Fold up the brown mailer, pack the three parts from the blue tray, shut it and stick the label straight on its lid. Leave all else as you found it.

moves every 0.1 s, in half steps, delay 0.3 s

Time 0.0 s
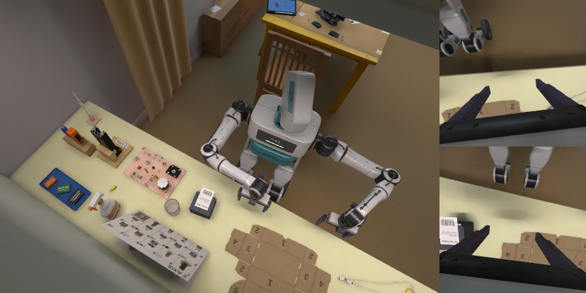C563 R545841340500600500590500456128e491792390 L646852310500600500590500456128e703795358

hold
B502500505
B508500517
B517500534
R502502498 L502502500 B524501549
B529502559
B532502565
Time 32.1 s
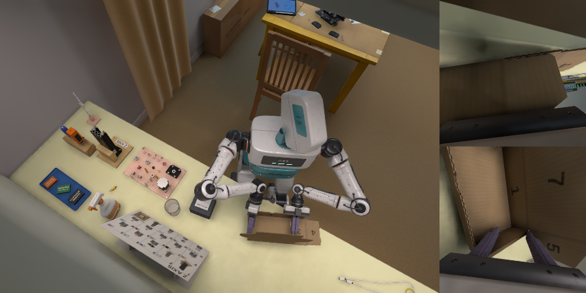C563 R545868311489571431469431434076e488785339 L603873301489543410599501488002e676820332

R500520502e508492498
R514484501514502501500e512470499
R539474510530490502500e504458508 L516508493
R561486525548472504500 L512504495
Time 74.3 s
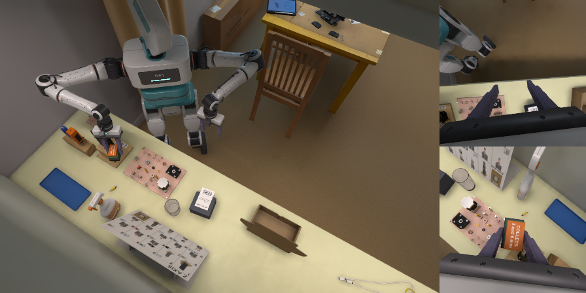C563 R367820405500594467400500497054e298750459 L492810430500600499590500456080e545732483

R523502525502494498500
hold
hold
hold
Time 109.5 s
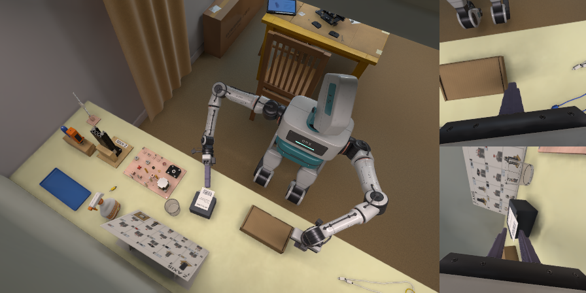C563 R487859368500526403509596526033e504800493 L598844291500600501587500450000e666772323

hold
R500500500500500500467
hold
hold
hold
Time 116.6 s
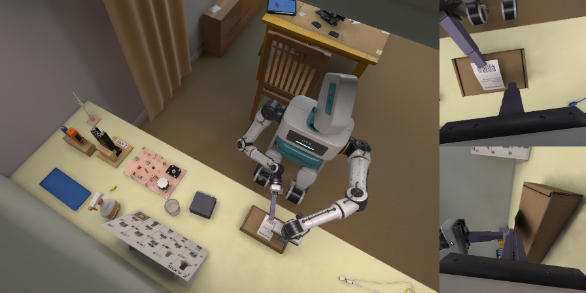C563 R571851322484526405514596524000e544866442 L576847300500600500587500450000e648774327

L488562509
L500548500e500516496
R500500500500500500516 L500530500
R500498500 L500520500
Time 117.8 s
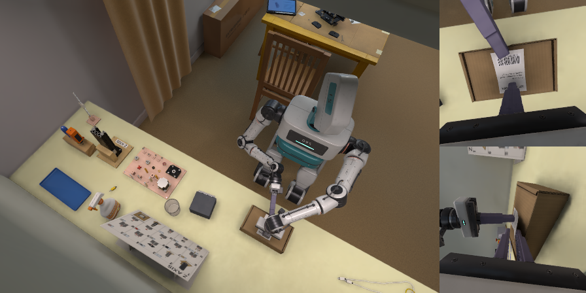C563 R572855326484526405514596523016e545868447 L563861306499600499587500450000e632785334

R462476536522498495500 L513476521
R446468533532498494500 L522480535
R434468535538498494500 L526502543
R426470532542498494500 L517524527
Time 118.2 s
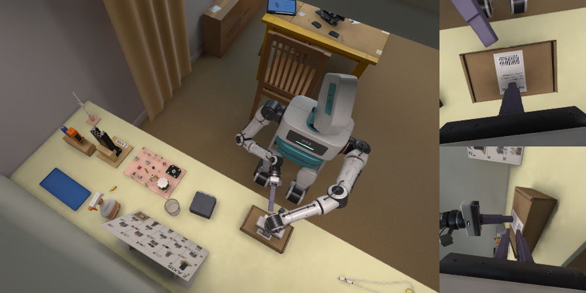C563 R570852335486532406515594529016e543867452 L563860308500600500587500450000e633784333

R423474528544500494540 L504532510
R431478524540502494540 L502524502
R441482519532502494540 L502514502
R454490510524502497536e469456472 L506494510e502486502
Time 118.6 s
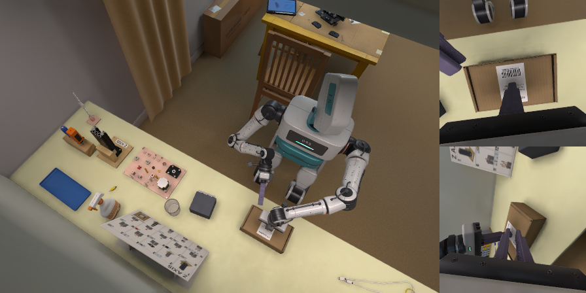C563 R555845342489557419518582555016e530859442 L567861314500600500587500450000e640780330

R470494508516502497500e473462483 L513474521
R486494505508502500500e486478491 L522476535
L526502543
L517526527
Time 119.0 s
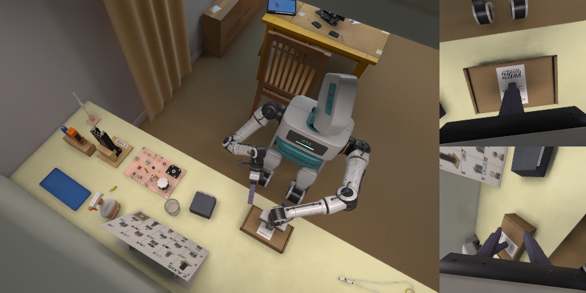C563 R544841346490574433521567571061e521848432 L568860316500600500587500450000e640779330

L504534510
L500524502
L500512500
L502494500
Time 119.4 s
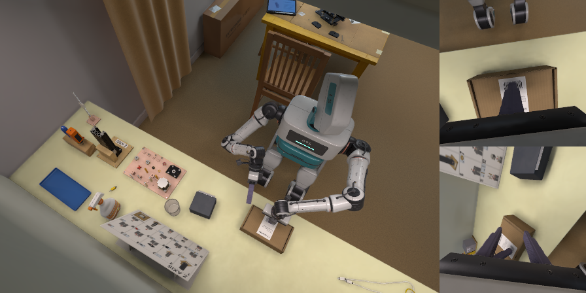C563 R543841346490575435521565573061e519845431 L572862323500600500587500450000e645775328

L504472496
L517444481
L532430462500500500540e534466496
R500500500 L549434443500500500540e546468492
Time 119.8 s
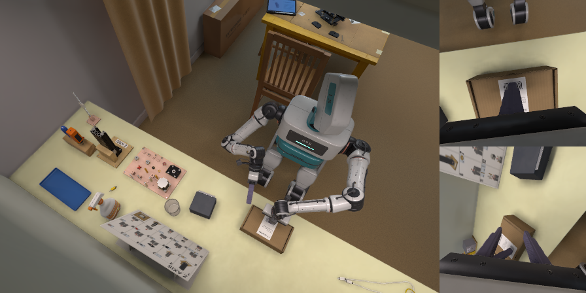C563 R543841346490575435521565573061e520845431 L572861322500600500587500450000e645776328

L559446433500500498540e554478489
L559458433502500500540e545488488
L551466441502500500540
L540474456500500498524
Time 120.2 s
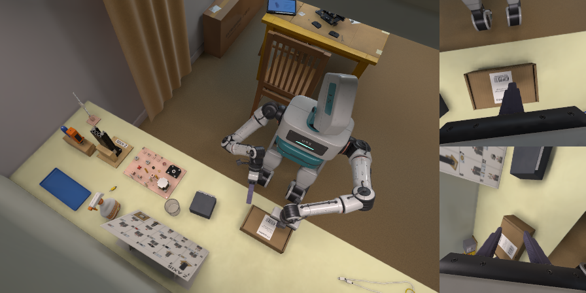C563 R543841346490575435521566572061e520845431 L581847313500600500587500450004e653770327

L526482469
L513492483
hold
hold
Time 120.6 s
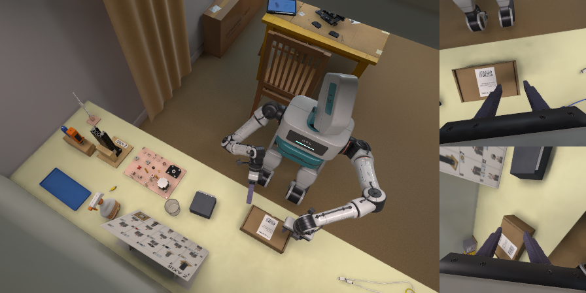C563 R543841346490575435521566572061e520845431 L591840302500600501587500450060e662768325

hold
hold
hold
hold
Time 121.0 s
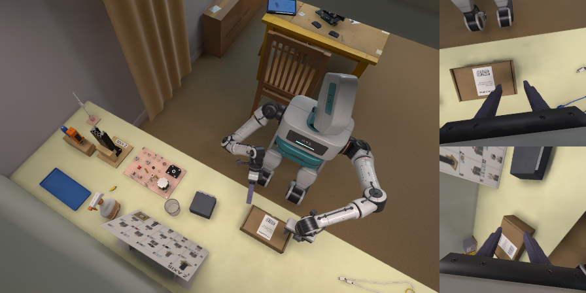C563 R543841346490575435521566572061e520845431 L592839300500600500587500450060e663768325

hold
hold
hold
hold
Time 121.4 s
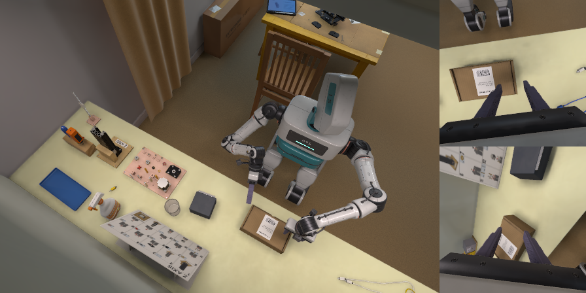C563 R543841346490575435521566572061e520845431 L592839300501600500587500450060e663768325

hold
hold
hold
hold
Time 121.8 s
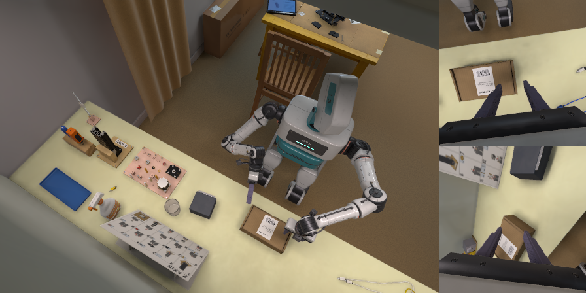C563 R543841346490575435521566572061e520845431 L592839300501600500587500450060e663768325

done
